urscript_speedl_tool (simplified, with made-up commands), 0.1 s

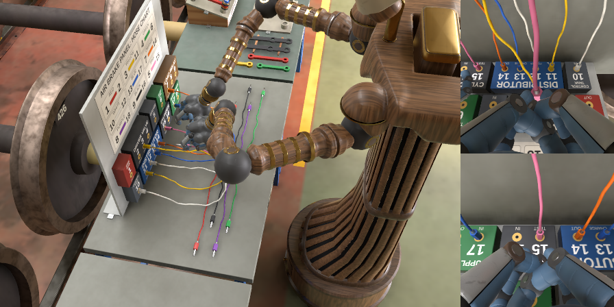R -274 1581 1518, -57 82 12, -71 -41 -57, 0, tips 0 28 136, -29 2 100, 1 28 179, -27 0 179. L -227 1477 1277, -56 82 12, 42 40 -82, 0, tips 0 -28 135, -29 -2 101, 4 -16 175, -15 5 175. Base. Camera 1705, -3 77 64, 100 4 0

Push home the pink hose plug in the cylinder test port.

right: speedl(in_tool([-0.002, -0.067, -0.222, 0.00, 0.00, 0.00]), a=5)
right: rq_move(255)
right: set_thumb([0.000, 0.000, 0.000])
right: set_index([0.000, 0.000, 0.000])
right: set_middle([0.000, 0.000, 0.000])
right: set_ring([0.000, 0.000, 0.000])
left: speedl(in_tool([0.067, -0.139, 0.013, -0.07, 0.09, -0.02]), a=5)
left: rq_move(255)
left: set_thumb([0.000, 0.000, 0.000])
left: set_index([0.000, 0.000, 0.000])
left: set_middle([0.000, 0.000, 0.000])
left: set_ring([0.000, 0.000, 0.000])
set_base([0.000, 0.000, 0.00])
